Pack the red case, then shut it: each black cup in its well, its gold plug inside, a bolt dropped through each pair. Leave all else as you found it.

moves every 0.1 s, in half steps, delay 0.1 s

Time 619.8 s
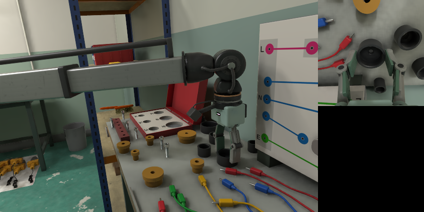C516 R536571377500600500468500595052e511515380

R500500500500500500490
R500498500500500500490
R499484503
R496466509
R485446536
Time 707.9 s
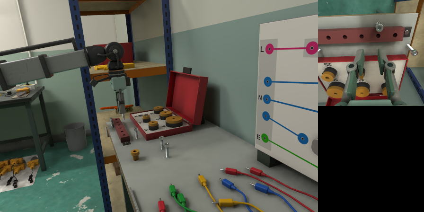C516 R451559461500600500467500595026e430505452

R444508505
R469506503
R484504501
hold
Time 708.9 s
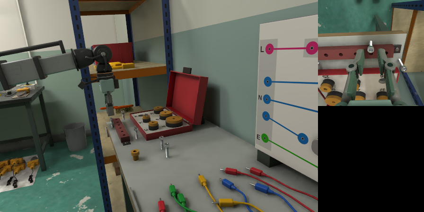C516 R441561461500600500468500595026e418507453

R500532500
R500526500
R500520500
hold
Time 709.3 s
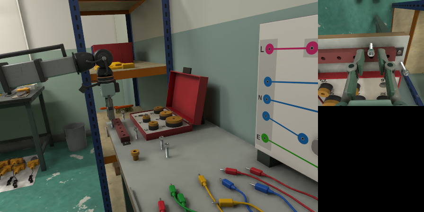C516 R442565461500600500468500595026e418510452

hold
hold
R500502500
hold
hold
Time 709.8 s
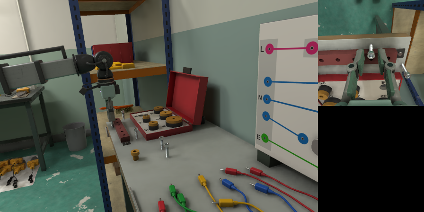C516 R442566461500600500468500595026e418511452

R500500500500500500474
hold
hold
hold
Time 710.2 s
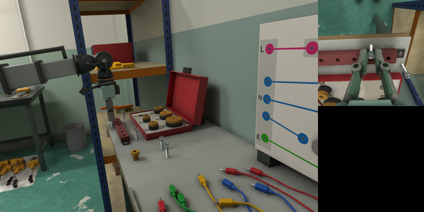C516 R442566461500600500468500595013e418512452

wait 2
R500490500
R501476502
R514452508
R535430518
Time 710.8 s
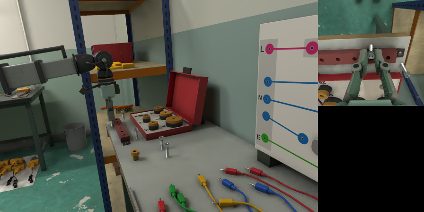C516 R442565461500600500468500595013e418511452

R563420533
R592424549
R611438560
R622454567
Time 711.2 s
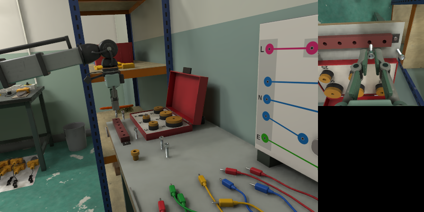C516 R449555465500600500468500595013e426502456

R629470570
R632482571
R632492571
R629502570
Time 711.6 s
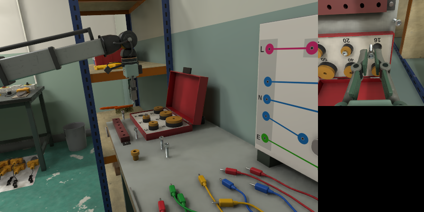C516 R465549474500600500468500595013e445496466

R615512563
R593520550
R565524535
R539522520
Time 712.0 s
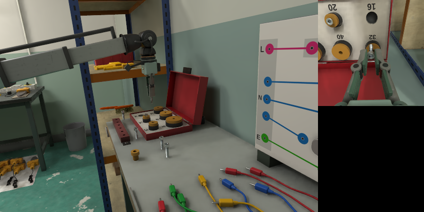C516 R486550485499600500467500595013e463496476

hold
R508510505
hold
hold
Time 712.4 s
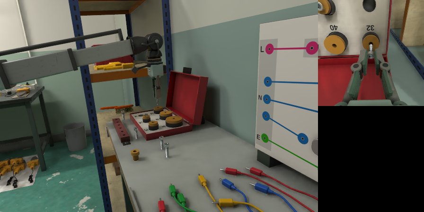C516 R490552487500600500468500595013e467499478

hold
hold
R499508498500500496500
R499518498500500493500
R499532498
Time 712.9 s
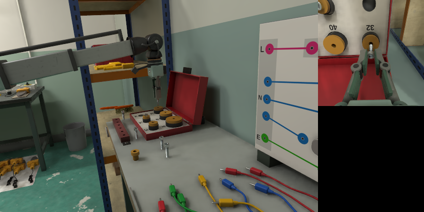C516 R490553487501600500468500595013e467499478

R500540500
R502544499501500497500
R500544500
R500538500
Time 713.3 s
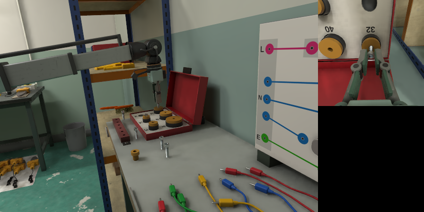C516 R490559487503600500468501595013e466504478

R500530500
R500518500
hold
hold
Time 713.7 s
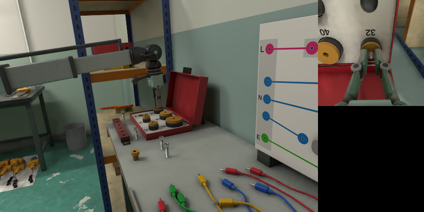C516 R490563487503600500468501595013e465508478

R500502500
hold
hold
R500500500500500500513
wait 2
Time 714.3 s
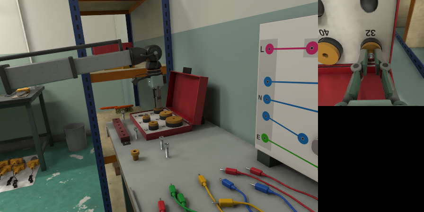C516 R490564487503600501468501595014e465509478

hold
R500494500
R499482498
R495474484
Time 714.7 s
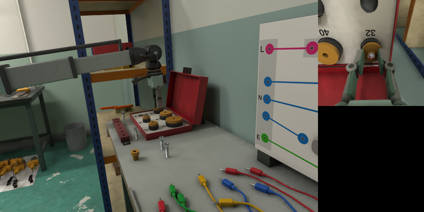C516 R490564487503600501468501595026e465509478

R486472459
R477478425498500501500
R464484390499500503500
R456490367
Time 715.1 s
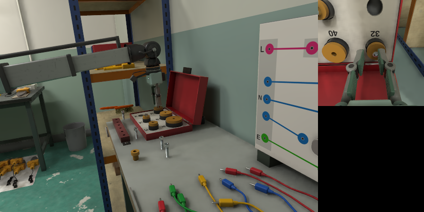C516 R489560483503600500468501595026e464505474

R451494354499500503500
R449496348499500503500
R448500346
R448502346499500503500
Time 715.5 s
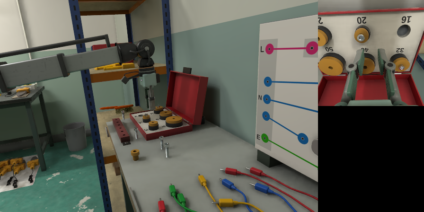C516 R482559462502600500467500595026e457505455

R449504348499500503500
R453506362
R460508383499500503500
R469508413
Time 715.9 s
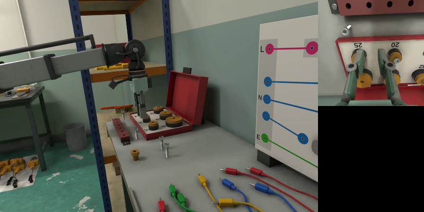C516 R475559439501600500468500595026e450505435

R480506442
R488504465
R496502482498500501500
hold
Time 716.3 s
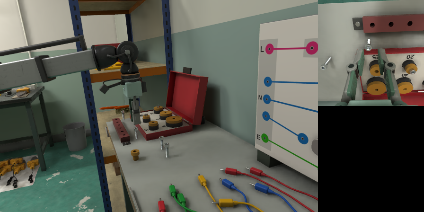C516 R471560429500600501467500595026e446506425

hold
hold
hold
R498510501
R498518501
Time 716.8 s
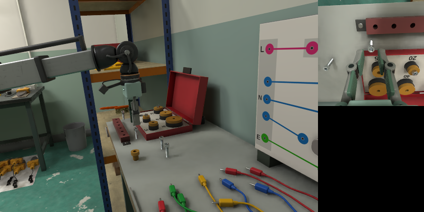C516 R471560427500600500467500595026e446506424

R498528501
R500532500
R500528500
R500522500
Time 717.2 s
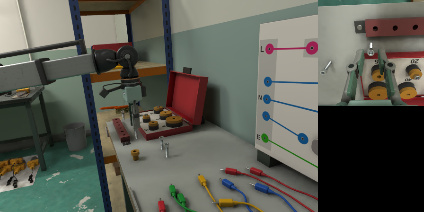C516 R470564427500600500467500595026e446509424

R500514500
hold
hold
R500500500
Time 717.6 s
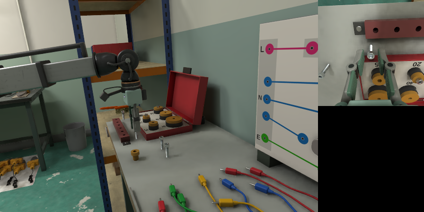C516 R470566427500600500467500595026e446511424

hold
hold
R500500500500500500474
hold
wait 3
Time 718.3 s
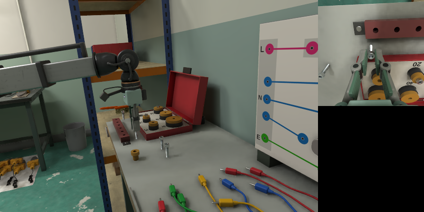C516 R470566427500600500467500595014e446511424

hold
R500492500
R500476500
R508450505
R520422513
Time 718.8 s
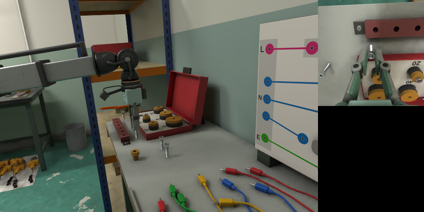C516 R470565427500600500467500595013e446511424

R543414527
R567422543
R579448550
R574478546
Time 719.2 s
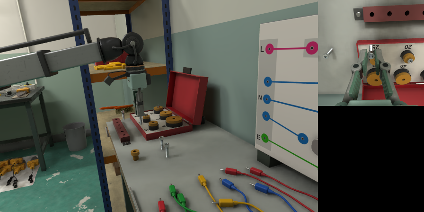C516 R475554430500600500467500595013e451501427

R556500536
R533512522
R517514513
hold
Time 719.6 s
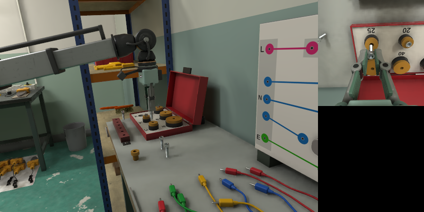C516 R485552437500600500467500595013e461498433

hold
hold
hold
R500510500
R500520500
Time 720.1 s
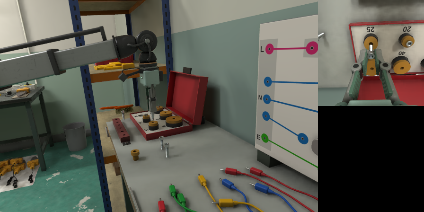C516 R486553437500600500467500595013e461499433

R500532500
R500540500
R500544500
R500544500
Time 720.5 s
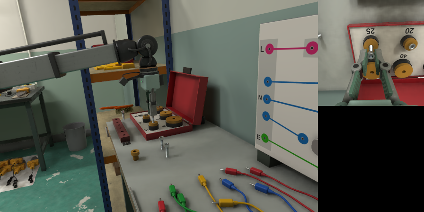C516 R486557437500600500467500595013e461503433

R500538500
R500530500
R500520500
hold
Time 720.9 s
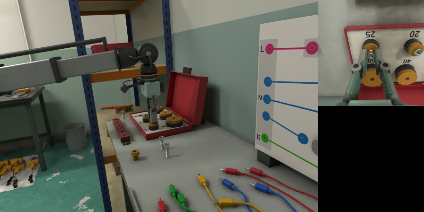C516 R486563437500600500467500595013e461508433

hold
hold
R500500500500500500513
hold
hold
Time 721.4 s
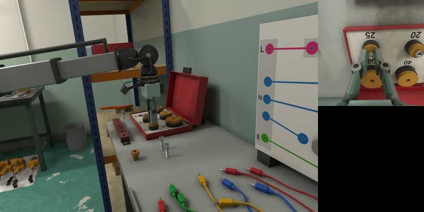C516 R486564437500600500467500595013e461509433

hold
R500498500
R499488498
R501476494
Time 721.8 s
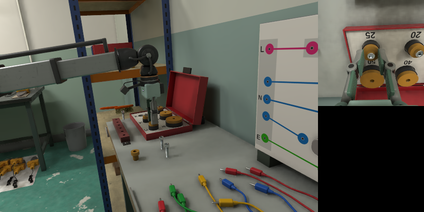C516 R486564437500600500467500595026e461509433

R506472472
R514474447
R522482411
R527486381
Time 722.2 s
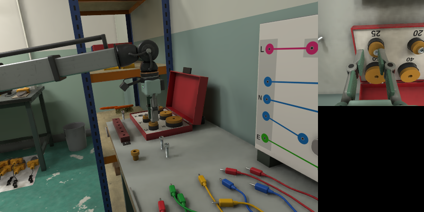C516 R487560433500600500467500595026e462506431

R530490360
R534496351
R533500349
R533504354
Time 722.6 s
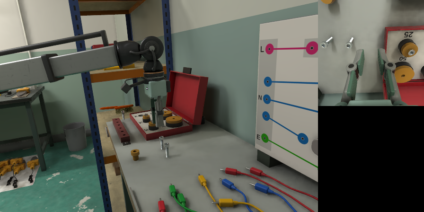C516 R491559413500600500467500595026e466504414

R527506374
R522508399
R516508431
R510508456
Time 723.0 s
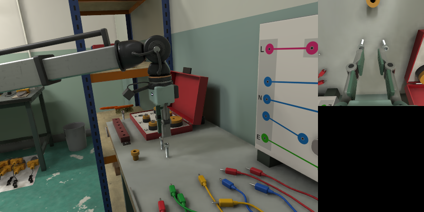C516 R496560394500600500467500595026e471505397

hold
hold
hold
hold
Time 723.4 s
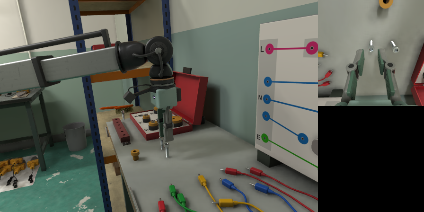C516 R497560390500600500467500595026e472506392

hold
R500508500
R500516500
R500526500
R500532500
R498528501
